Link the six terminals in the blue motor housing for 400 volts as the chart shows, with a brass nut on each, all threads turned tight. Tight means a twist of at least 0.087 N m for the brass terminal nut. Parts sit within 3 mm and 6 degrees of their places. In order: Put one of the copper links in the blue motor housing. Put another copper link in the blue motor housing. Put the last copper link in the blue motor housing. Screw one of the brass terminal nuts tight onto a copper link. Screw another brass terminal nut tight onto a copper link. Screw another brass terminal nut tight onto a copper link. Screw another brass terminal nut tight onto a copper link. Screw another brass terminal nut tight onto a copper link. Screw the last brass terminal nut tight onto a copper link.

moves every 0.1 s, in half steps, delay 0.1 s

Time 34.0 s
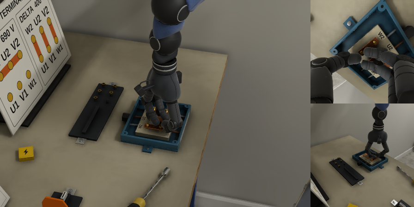C537 R509724514500600500449500586001t500487659i515512661m485508659e589580559

hold
hold
R500500497
hold
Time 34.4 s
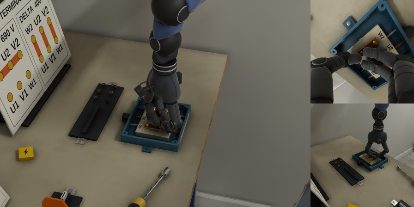C537 R509725515500600500449500586000t500487659i515510660m485508659e589580559

R501498496501500499500
R501496496504502496500
R500494494505504491500
R500494494504506493500
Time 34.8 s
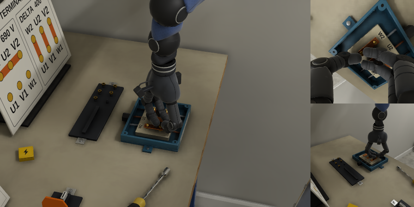C537 R509725514502600501450500586000t500487659i515510661m485508659e587580559

R501496496501512499500
R501496496500534500500
R503496494500560500500e506514508
R501496493501582501500
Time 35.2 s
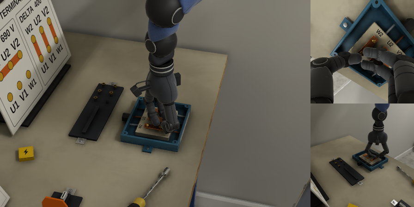C537 R509725514504600501465500594000t500488659i515510661m485508659e585580558

R500496492501594501500
R498496490500600500500e512528514
R498496490500602500500e510526512
R497496492501602499500e512526514
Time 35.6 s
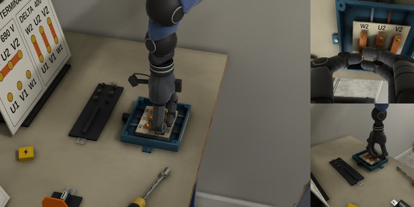C537 R509725513504600499532500595000t500488659i515510661m485508659e587584560

R497496492500602500500e515526514
R496496493501600501500
R496496493501600501500
R494496495500602500500
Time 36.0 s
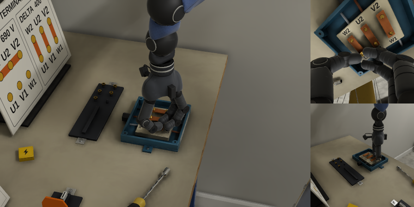C537 R508725512502600496587500549000t500488659i515510661m485508659e589588563

R493496496500602500500e512524511
R493496496501602499500e510516510
R491496497503600500500e507522510
R493496499501598501500e510522510
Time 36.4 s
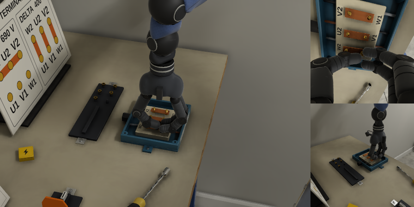C537 R507725512499600496597500478000t500488659i515510661m485508659e591593565

R494496500501598501500
R494496500500598500500
R496496502500598500500e506518505
R496496502500596500500
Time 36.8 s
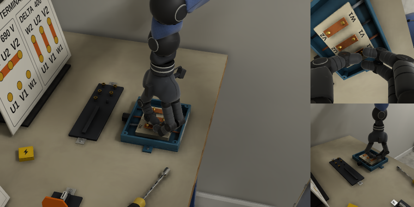C537 R506725512496600497559500420000t500488659i515510661m485508659e593597567

R497496503501596499500
R499496504501598499500e497514503
R499496504501598501500
R500496503501596501500e500512503
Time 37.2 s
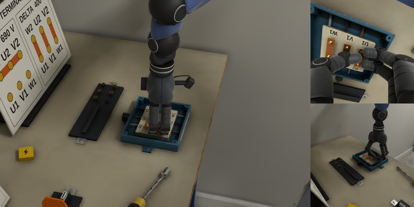C537 R505725513496600500494500400000t500488659i515510661m485508659e593600568

R502496504500598500500
R503496503501598499500e497510503
R504496501500598500500
R504496501503598500500e497508503
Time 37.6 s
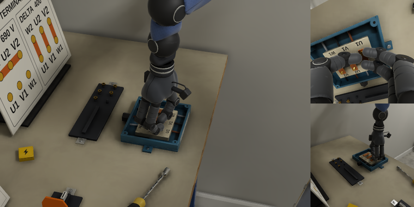C537 R506725515497600503430500428000t500488659i515510661m485508659e592602568

R506496500500598500500
R506496500501598499500e496510502
R507496498500598500500
R507496496501596501500e499512501
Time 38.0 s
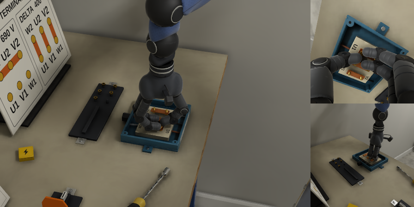C537 R507725515500600504400500490000t500487659i515509661m485508659e591604568

R507496496500590500500e496490496
R505496494500580500500e490452485
R504496496501556499500e487444482
hold
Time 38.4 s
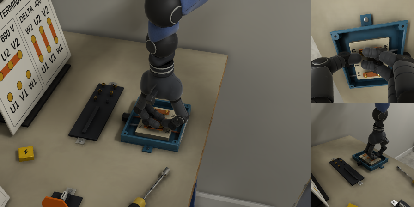C537 R508725515502600504413500550000t500488659i515510660m485508659e590601567

R501496496500506500500
hold
hold
R500494497t500501499i500498499
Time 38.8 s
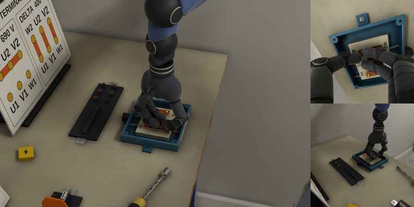C537 R508725515502600504417500555000t500488659i515510661m485508659e589596565

R500492497500494500500t500499500i500499500
R499492499500464500500t500498500i500502500m500502500e504492498
R497492497500428500500t500497500i500503500m500503500e503488497
R496492499500408500500t500497499i500503499m500504500e506486497
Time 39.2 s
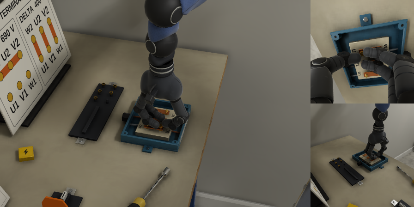C537 R508725515502600504408500540001t500486659i515511661m485509659e589596565

R494494497500400500500t500498500i500503499e508486500
R494498497500400500500m500503501
R493498496500402500500i500501500e506492500
R496498496500404500500e507492498
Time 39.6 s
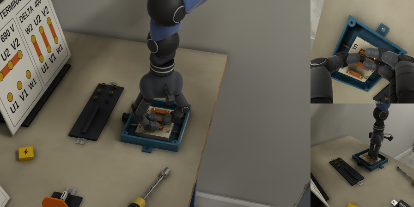C537 R506724515498600504404500471007t500484659i515514661m485513659e589592564

R497496494500402500500t500501499
R496496493499402499500e506494500
R496498493499404499500e504490498
R497498492500404500500e504490498
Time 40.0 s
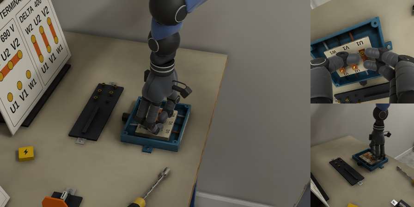C537 R505724514496600502446500416007t500484659i515514661m485514660e590590564

R500498492500404500500e506492500
R500496492500402500500
R501498493500402500500e503490497
R503498491500402500500
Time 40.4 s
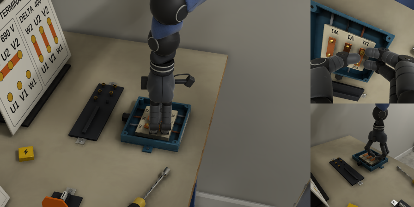C537 R505724513496600500513500401007t500485658i515514661m485514660e590587563

R503496491500398500500e500486494
R504496493500398500500e500484494
R505496494499400499500e498484493
R505498494499400499500e496486493
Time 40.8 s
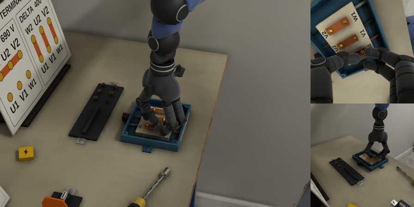C537 R506724512497600497576501435007t500485658i515514661m485514660e590584561

R505498494500400500500e493484490
R506496497500398500500e491480489
R507496498500398500500
R507498498499398499500e488480489
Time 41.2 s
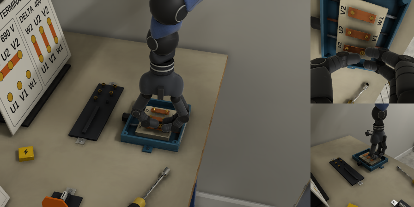C537 R507724511500600496600500502007t500485658i515514661m485514660e588579559

R506498500500400500500
R504496501500400500500e484476482
R504498501500398500500
R504496501499398499500e484476482
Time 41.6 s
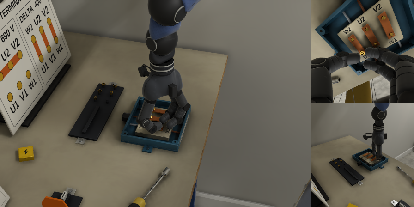C537 R508724512503600497573500568007t500485658i515514661m485514660e585574555

R503496503499398499500
R502498504500400500500e484478482
R502500504500402500500
R500500503500414500500e502518510
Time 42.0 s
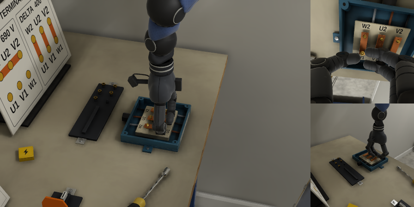C537 R509724513504600500509500600007t500485658i515514661m485514660e581569551

R500500500500432500500e520554538
R501502501500460500500
Re506522514
hold
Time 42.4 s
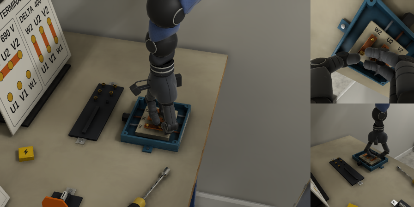C537 R509725514504600502468500595007t500485658i515514661m485514660e583574555

hold
R501498496500502500500t500504500i500495499m500496500e505514510
R500498497500504500500t500505500m500495500e508524515
R500498497500508500500i500495500m500495500e510530518
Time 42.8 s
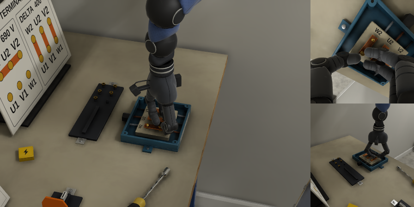C537 R509725514504600502469500595003t500486658i515513660m485512660e583576555

R500498497500512500500t500499500i500499500m500500499e509530517
R501498496500532500500t500505496i500495497m500497498
R501498493500556500500t500511493i500491494m500493496
R500498492500580500500t500515490i500487492m500490494
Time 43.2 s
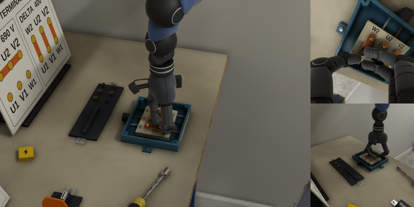C537 R509725514504600501485500599001t500487659i515512661m485508659e585581558

R500498492501594501500e512526514
R498498493503600500500t500515490i500484491m500494497
R498498493501602499500
R497498494500602500500e517528516
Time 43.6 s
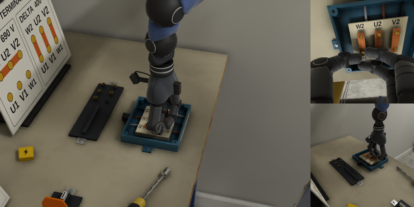C537 R509725512504600499550499587000t500488659i515513661m485502655e587585561

R497498494500602500500t500516490i500483491m500496498
R497498494501602501500
R496498496501602501500e517526514
R496498496500600500500
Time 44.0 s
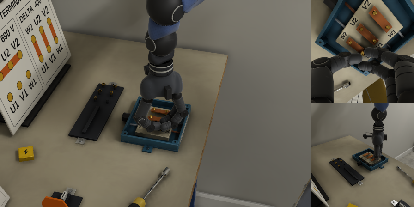C537 R507725511501600496595500531000t500489659i515513662m485501656e590591564

R497498497500602500500e512526511
R497500497500604500500
R497500497501600501500e510520510
R499500499501600501500
